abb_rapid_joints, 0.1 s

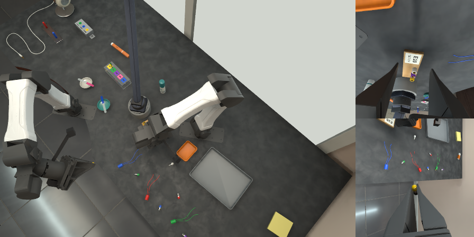R joints 19 9 86 71 48 40, 318 -68 1021, -5 69 -72, 29 70 65, 9. L joints 56 -18 133 61 68 -82, 150 121 859, -28 -27 -92, 66 -75 2, 60. Camera 430 252 1896, -35 -6 -93, -18 98 0
T_ROB_R: MoveAbsJ [19.1,8.5,86.3,71.2,48.1,40.3], vmax, fine, tool0;
T_ROB_R: g_MoveTo 8.9;
T_ROB_L: MoveAbsJ [56.2,-17.8,133.0,60.6,67.6,-81.9], vmax, fine, tool0;
T_ROB_L: g_MoveTo 60.0;

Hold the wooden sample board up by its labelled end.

T_ROB_R: g_MoveTo 6.5;
T_ROB_L: MoveAbsJ [56.2,-17.5,132.8,60.6,67.3,-82.2], vmax, fine, tool0;
